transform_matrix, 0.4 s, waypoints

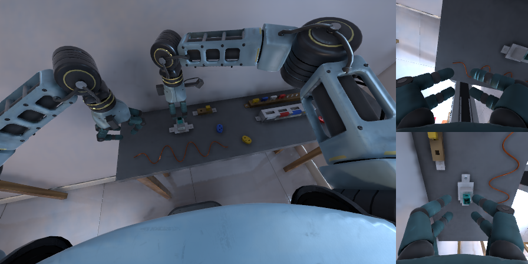R 473 2 956, 0 0 -100, -100 -3 0, 35, tips 19 -26 131, 19 26 131, -19 25 131, -19 -26 131. L 392 171 975, 0 0 -100, 29 -96 0, 23, tips 19 20 109, 19 -20 109, -19 -20 109, -19 20 109. Base. Head -10 58. Camera 122 -10 1358, 52 -9 -85, -17 -98 0
right matrix: 0.035 -0.999 0.002 0.473 -0.999 -0.035 0.001 0.002 -0.001 -0.002 -1.000 0.956; gripper: 0.035; thumb: 0.019 -0.026 0.131; index: 0.019 0.026 0.131; middle: -0.019 0.025 0.131; ring: -0.019 -0.026 0.131
left matrix: 0.957 0.291 0.001 0.392 0.291 -0.957 0.000 0.171 0.001 0.000 -1.000 0.975; gripper: 0.023; thumb: 0.019 0.020 0.109; index: 0.019 -0.020 0.109; middle: -0.019 -0.020 0.109; ring: -0.019 0.020 0.109
base: 0.000 0.000 0.000
head: -0.174 1.012

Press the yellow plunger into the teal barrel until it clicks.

right matrix: 0.034 -0.999 0.000 0.523 -0.999 -0.034 -0.007 -0.089 0.007 0.000 -1.000 0.957; gripper: 0.036; ring: -0.019 -0.025 0.131
left matrix: 0.958 0.288 0.002 0.392 0.288 -0.958 0.004 0.170 0.003 -0.003 -1.000 0.975
base: 0.000 0.001 0.000
head: -0.171 1.011
